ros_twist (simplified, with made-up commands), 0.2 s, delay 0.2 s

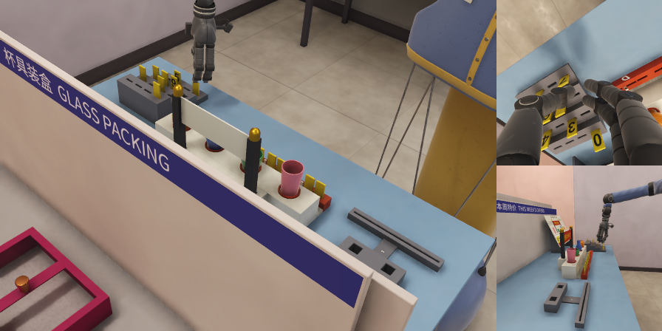R 645 -503 110, 11 5 -99, 32 94 8, 12, tips 0 -18 176, 15 17 178, -15 16 178. Base. Camera 1329 681 942, -45 -61 -65, -83 56 6

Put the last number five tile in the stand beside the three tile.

twist: {linear: {x: 0.004, y: -0.146, z: -0.012}, angular: {x: 0.13, y: 0.04, z: -1.23}}
gripper: {position: 0.012}
thumb: {thumb_x: 0.000, thumb_y: 0.000, thumb_z: 0.000}
index: {index_x: 0.000, index_y: 0.000, index_z: 0.000}
middle: {middle_x: 0.000, middle_y: 0.000, middle_z: 0.000}
cmd_vel: {linear: {x: 0.000, y: 0.000}, angular: {z: 0.00}}
